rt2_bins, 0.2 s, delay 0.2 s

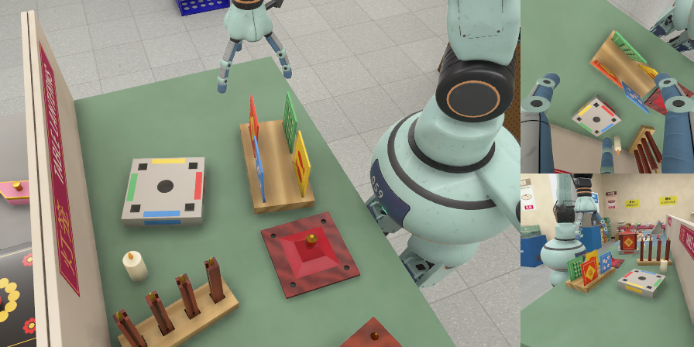R 317 -267 1062, 0 0 -100, 0 100 0, 142, tips 0 -82 147, 71 41 147, -71 41 147. Base. Camera 537 441 1630, -21 -59 -78, -95 32 1

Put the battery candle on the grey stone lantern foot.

0 128 128 128 128 128 128 0 128 128 128 128 128 128 128 128 128 127 128 127
